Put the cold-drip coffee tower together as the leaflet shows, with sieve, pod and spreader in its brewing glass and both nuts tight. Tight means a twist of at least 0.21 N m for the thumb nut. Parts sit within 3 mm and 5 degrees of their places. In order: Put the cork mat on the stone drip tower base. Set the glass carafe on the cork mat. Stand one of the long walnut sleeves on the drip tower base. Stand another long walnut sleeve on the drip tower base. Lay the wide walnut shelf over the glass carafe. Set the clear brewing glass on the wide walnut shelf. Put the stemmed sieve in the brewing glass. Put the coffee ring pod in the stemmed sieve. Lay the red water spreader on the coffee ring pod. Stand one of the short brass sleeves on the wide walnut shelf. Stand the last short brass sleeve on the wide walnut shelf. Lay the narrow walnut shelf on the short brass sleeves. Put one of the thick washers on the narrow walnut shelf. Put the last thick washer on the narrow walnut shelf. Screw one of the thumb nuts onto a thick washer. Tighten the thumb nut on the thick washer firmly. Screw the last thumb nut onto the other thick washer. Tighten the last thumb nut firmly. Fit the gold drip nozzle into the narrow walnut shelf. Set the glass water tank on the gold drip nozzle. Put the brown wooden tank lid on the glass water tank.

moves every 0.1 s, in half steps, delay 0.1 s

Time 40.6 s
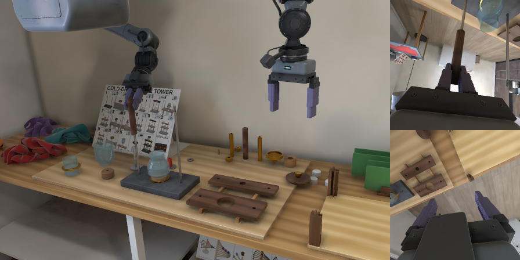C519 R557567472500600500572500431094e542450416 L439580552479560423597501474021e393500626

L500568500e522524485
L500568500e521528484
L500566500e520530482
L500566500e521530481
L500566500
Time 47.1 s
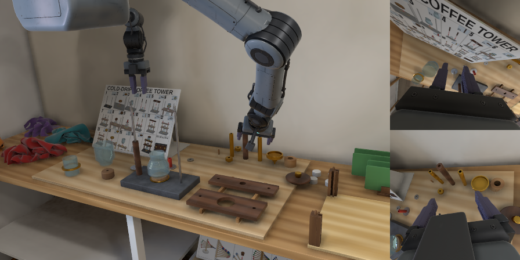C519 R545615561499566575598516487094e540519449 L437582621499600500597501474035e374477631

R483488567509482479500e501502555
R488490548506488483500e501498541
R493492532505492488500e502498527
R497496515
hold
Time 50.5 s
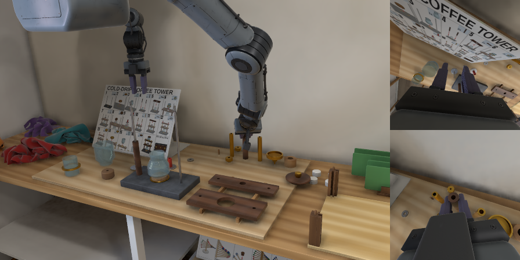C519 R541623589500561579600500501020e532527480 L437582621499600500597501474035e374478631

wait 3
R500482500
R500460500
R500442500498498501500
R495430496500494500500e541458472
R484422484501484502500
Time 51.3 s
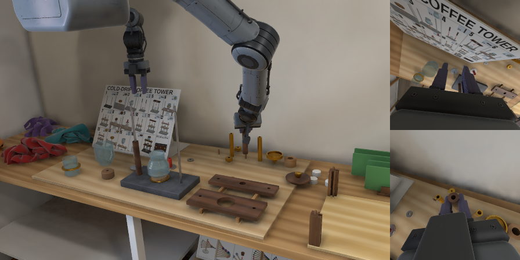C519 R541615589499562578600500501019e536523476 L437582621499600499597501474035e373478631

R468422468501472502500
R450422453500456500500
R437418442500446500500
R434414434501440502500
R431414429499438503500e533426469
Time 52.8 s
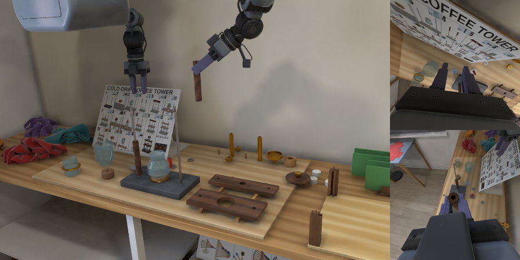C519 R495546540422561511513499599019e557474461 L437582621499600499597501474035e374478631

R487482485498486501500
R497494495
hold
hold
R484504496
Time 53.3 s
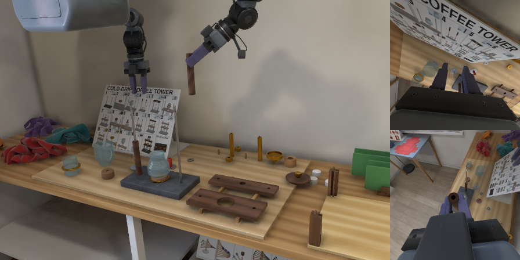C519 R492541535421561500500500600019e558471463 L437582621499600499597501474035e374477631

R467508491
R454510485
R451512482
R453512483501500502500
R463512487
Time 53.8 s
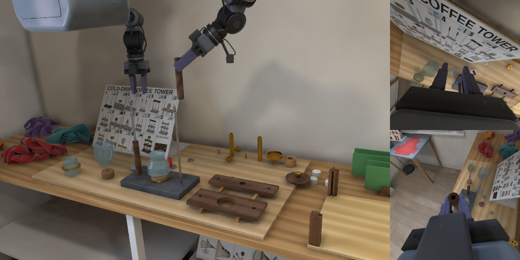C519 R481544532421561500500500600019e557474463 L437582621499600499597501474035e374477631

R480518493
R492524498
R499520498
R500512500
R501506502
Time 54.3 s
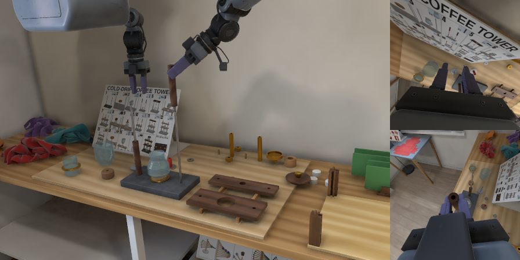C519 R477549531420561500500500600019e557478463 L437582621499600500597501474035e374477631

R500502500
hold
hold
R500514500e499500503
R500530500e499506510
R500544500
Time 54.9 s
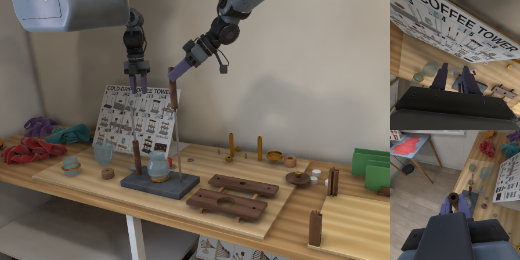C519 R477552531420561500500500600019e557478464 L437582621499600499597501474035e373478631

R500556500
R500562500
R500562500
R500562500
R500562500
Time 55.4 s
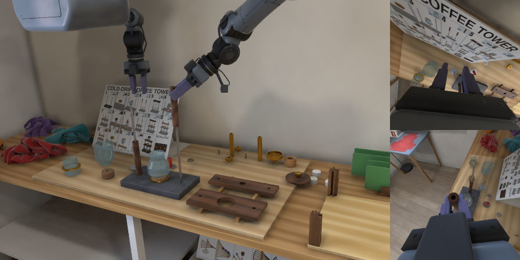C519 R477567531420560500500500600019e556485468 L437582621499600500597501474035e374477631

R500562500
R500562500e490524519
R500560500
R502560499
R500562500
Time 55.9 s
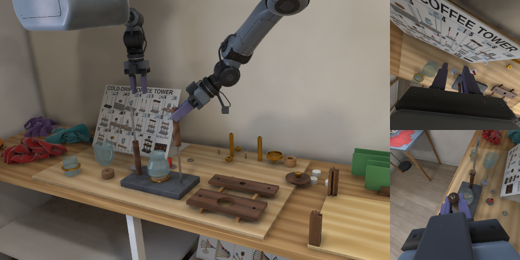C519 R477584531420560500500500600019e553493473 L437582621499600500597501474035e374477631

R500562500
R500562500502500499500
R500562500
R500562500
R500560500
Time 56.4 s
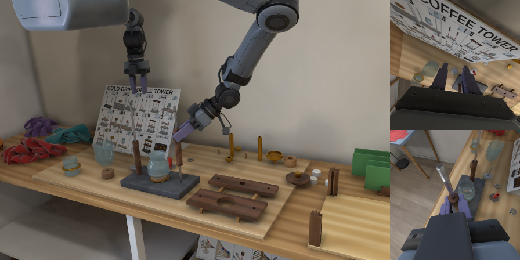C519 R477602531420561500500499600019e549503478 L437582621499600500597501474035e374477631

R500560500
R500558500
R500544500
R500526500
hold
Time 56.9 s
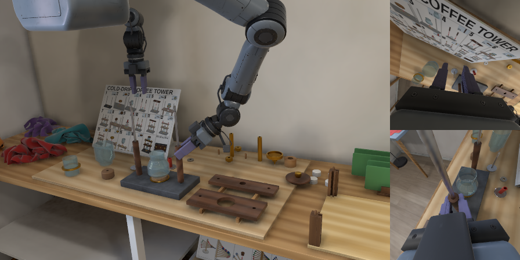C519 R477615531420561500500499600019e543512483 L437582621499600500597501474035e374477631

R500502500
hold
hold
R500500500500500500514
hold
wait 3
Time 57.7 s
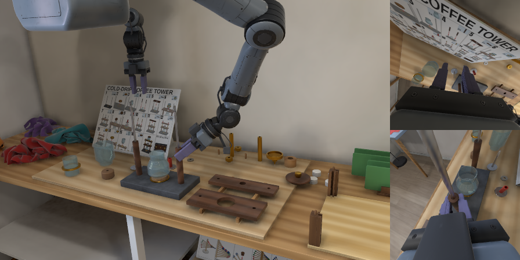C519 R477617531421561500500499600025e542512484 L437582621499600499597501474035e374477631

hold
R509494499
R523484500e514480501
R538474499499500498500
R550468494498502497500
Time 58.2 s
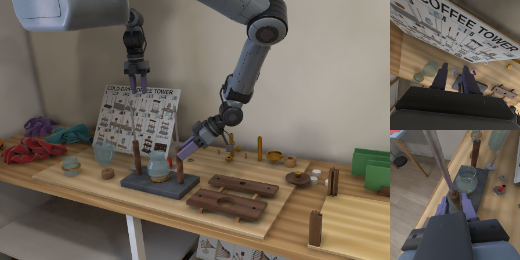C519 R480615531421561500500499600033e543510484 L437582621499600499597501474035e374477631

R551480480496508489500
R545504462493514476500
R541526439491518464500
R545542421487524454500
R547552406485530446500
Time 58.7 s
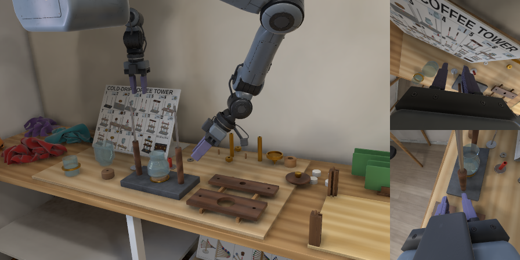C519 R494615520437577505512504599033e550503472 L437582621499600499597501474035e373478631

R548556399484532440500e503494429
R550554398486532439500e494508434
R551550404485530442500e486522439
R542542416486526452500e485524458
R530528444492518466500
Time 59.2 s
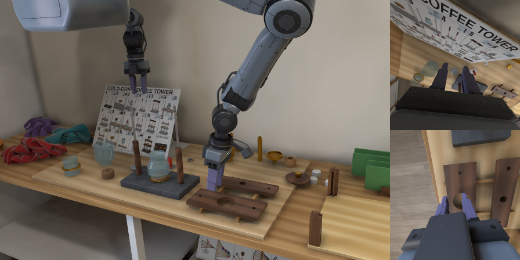C519 R507629493487599502543504590033e549504452 L437582621499600499597501474035e374477631

R518516467494510478500
hold
hold
hold
hold
R500514500
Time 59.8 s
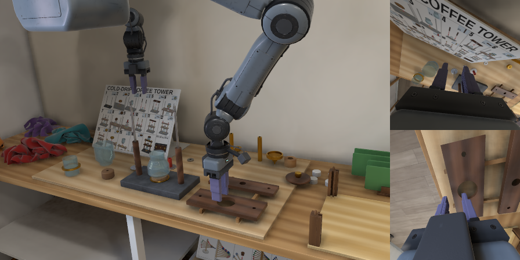C519 R510632487500600500549500587033e548506449 L437582621499600500597501474035e374477631

R500530500
R500544500
R500550500502500499500
R500544500
R500532500
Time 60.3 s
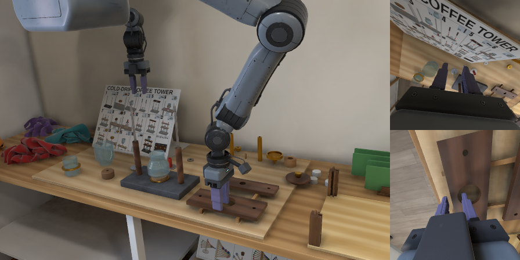C519 R510641487500600500549500587033e545512452 L437582621499600500597501474035e374477631

R501518502
hold
hold
R499498498500500500466
R500500500
hold
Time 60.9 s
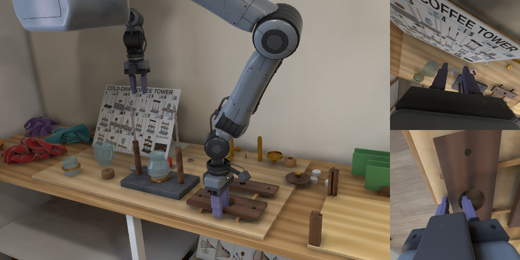C519 R510645487500600500549500587033e544515454 L437582621499600500597501474035e374477631

hold
hold
hold
hold
hold
R500482500
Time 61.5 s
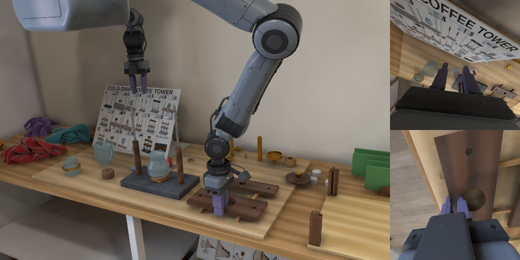C519 R510645487500600500549500587016e544515454 L437582621499600499597501474035e374477631

R501462502e514474492
R505444513e519464493
R507432528e520462495
R512428549
R517428566
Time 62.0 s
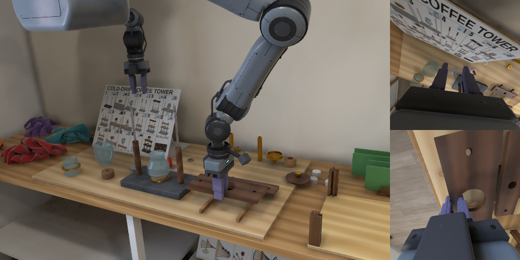C519 R511632491500600500549500587016e547508452 L437582621499600499597501474035e374477631

R516426581
R515424586
R509420587e513470559
R500418588e511470567
R487420586e506472570
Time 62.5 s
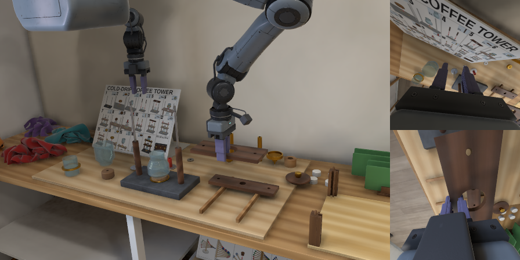C519 R515611514500600500549499587016e552500462 L437582621499600500597501474035e374477631

R473418582
R463418579
R451422572
R437424564e484456597
R426424552e479426609
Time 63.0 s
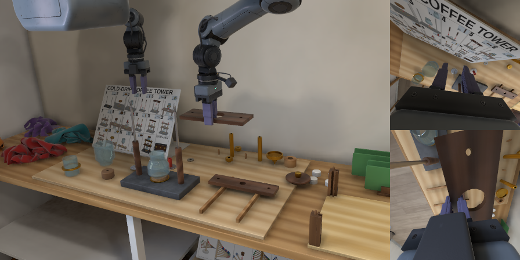C519 R505588535500600500550499587016e551493483 L437582621499600500597501474035e374477631

R416428534e470414608
R408434516e457422598
R405446499e452438585
R412458488e453450571
R434470485e457460554
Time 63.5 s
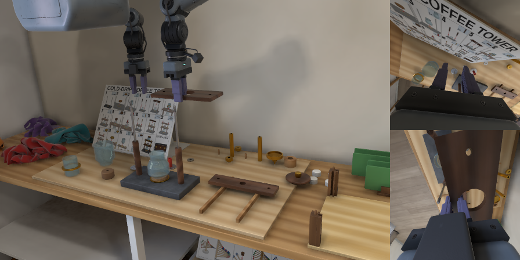C519 R483572541501600500549499587016e542473511 L437582621499600500597501474035e374477631

R456482488e472476532
R478492494e487492514
hold
hold
hold
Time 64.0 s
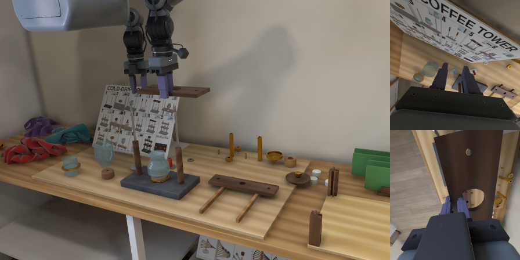C519 R473567539500600500549500587016e536467519 L437582621499600500597501474035e374477631

R486502496
R471504494
R459508489
R453510486
R448510486
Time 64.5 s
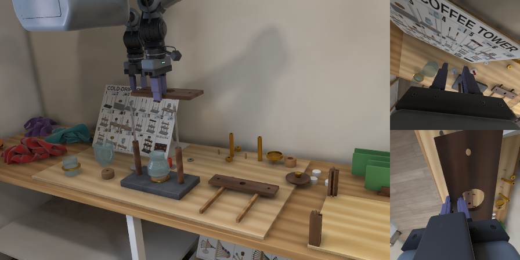C519 R466569537500600500549500587016e532469523 L437582621499600500597501474035e374477631

R451508487e455500538
R459508489e456482537
R472510491e468490525
R486516496e484506512
R496522498e498514504
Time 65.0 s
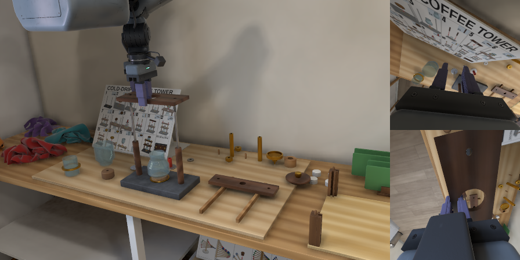C519 R455572534500600500549499587016e521470532 L437582621499600500597501474035e374477631

R500516500
R500510500500498500500
R500506500
hold
hold
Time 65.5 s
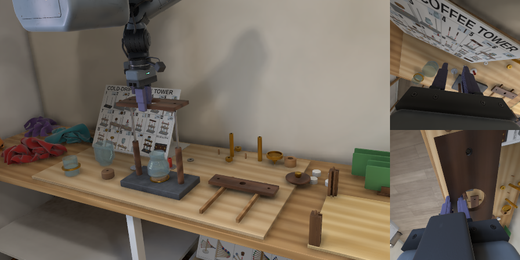C519 R455575534500600500549500587016e520473532 L437582621499600499597501474035e373478631

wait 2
R498514501
R498528501
R500532500
R502530499
R502520499
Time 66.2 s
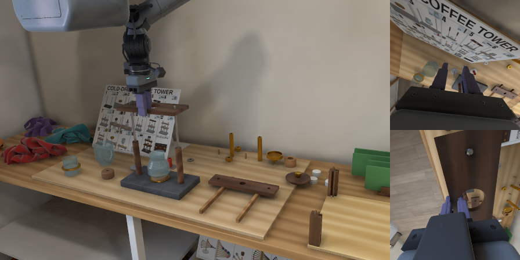C519 R454580534500600500549500587016e519476533 L437582621499600500597501474035e374478631

hold
R500506500
hold
R500504500
R500494500501500506500
R500480500501500509500
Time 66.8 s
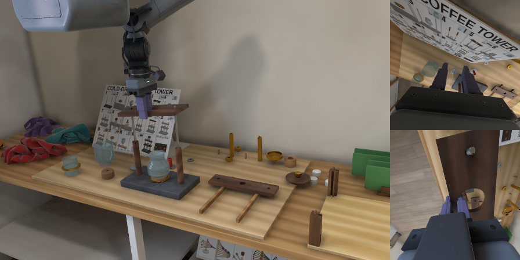C519 R455582534501600500549499587016e518478533 L437582621499600499597501474035e374478631

R500466500502500508500
R500460500501500506500
R500460500502500508500
R500460500502500508500e523468484
R500464500501500506500
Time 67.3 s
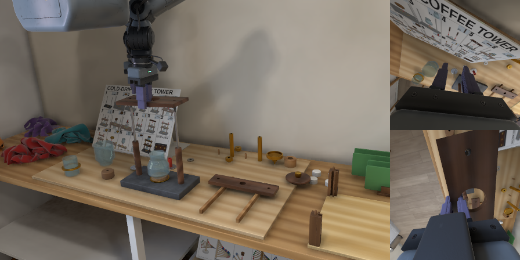C519 R455574534494600502549501587016e525473529 L437582621499600499597501474035e373478631

R501472502502500503500
R500484500501500502500
hold
hold
hold
R498514501
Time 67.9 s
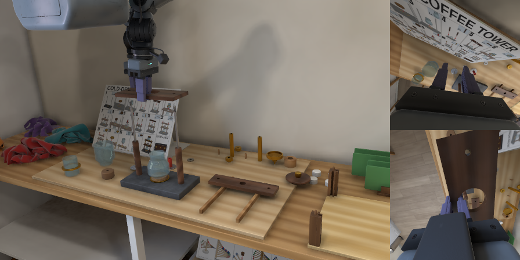C519 R455568534491600503549502587016e528468526 L437582621499600499597501474035e374477631

R498528501
R497532499503500501500
R500528500
R500520500
R500510500
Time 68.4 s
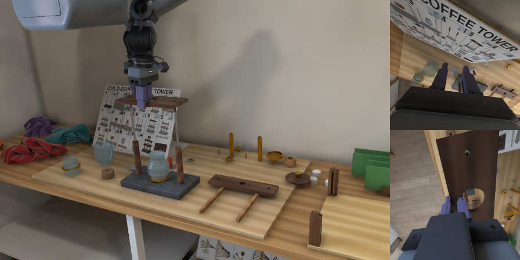C519 R454574534490599504549502587016e527473527 L437582621499600499597501474035e374477631

R500504500
hold
hold
R501514502
R500528500
